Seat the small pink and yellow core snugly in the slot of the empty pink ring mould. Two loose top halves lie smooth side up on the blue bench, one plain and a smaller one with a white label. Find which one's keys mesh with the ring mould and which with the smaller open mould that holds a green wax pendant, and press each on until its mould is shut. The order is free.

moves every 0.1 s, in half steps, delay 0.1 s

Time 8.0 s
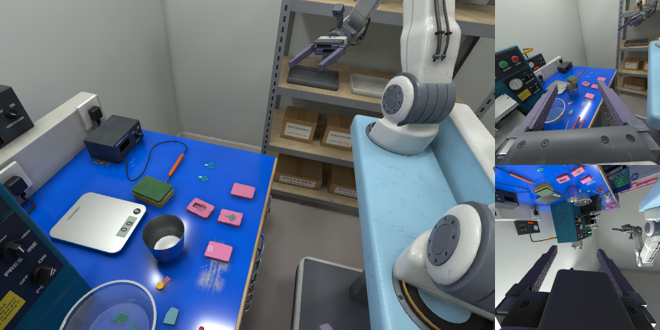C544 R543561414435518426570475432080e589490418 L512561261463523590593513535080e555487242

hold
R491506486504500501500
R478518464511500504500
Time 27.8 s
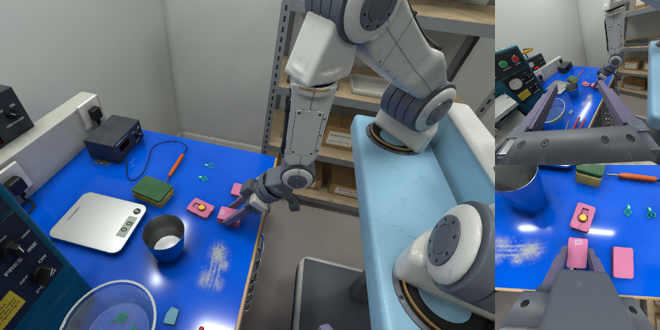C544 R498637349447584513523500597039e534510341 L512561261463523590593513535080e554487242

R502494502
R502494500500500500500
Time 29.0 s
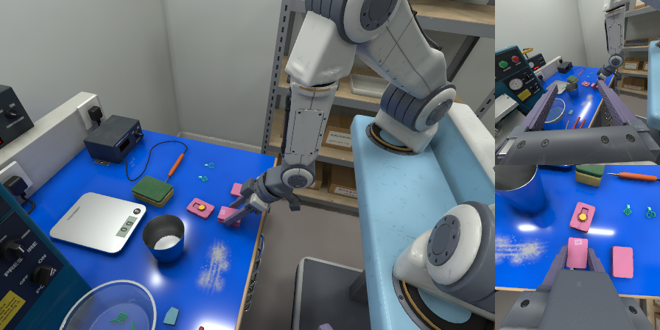C544 R499637349447584513523499597039e534510341 L512561261463523590593513535080e555487242

hold
hold
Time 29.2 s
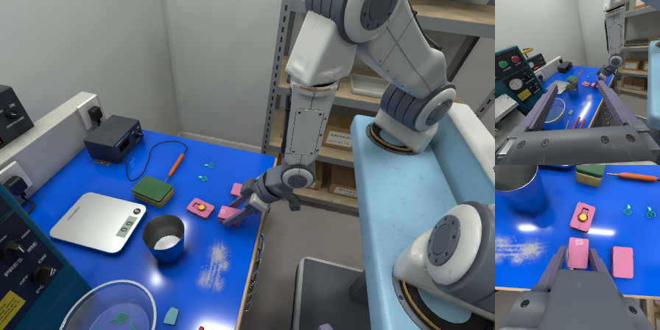C544 R499637349447584513523499597054e534510341 L512561261463523590593513535080e554487242

hold
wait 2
R502478502
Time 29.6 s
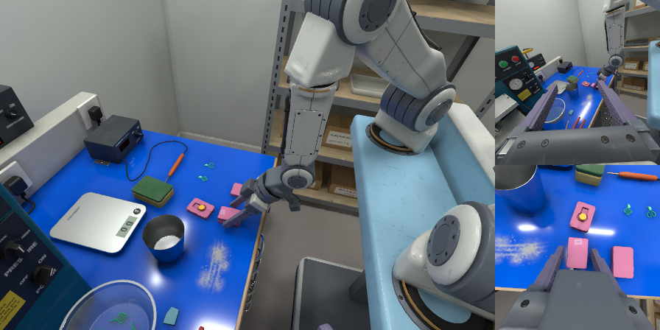C544 R499637349447584513523499597054e534510341 L512561261463523590593513535080e555487242

R507458505502506502500
R509452512505518503500
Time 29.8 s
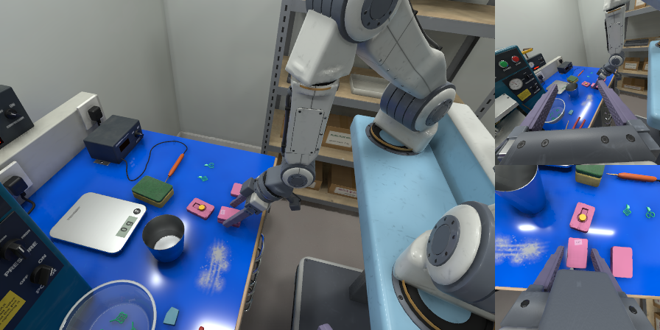C544 R499635349447584513524499597054e535509342 L512561261463523590593513535080e555487242

R508460519505530503500
R507470525505538503500
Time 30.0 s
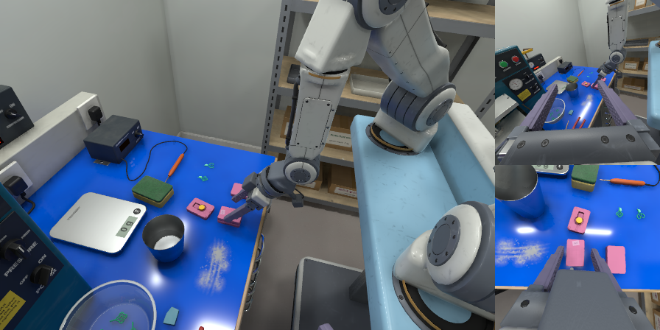C544 R500631350447583517529498596054e538505342 L512561261463523590593513535080e555487242

R509476531505544503503
R509484533502546502500
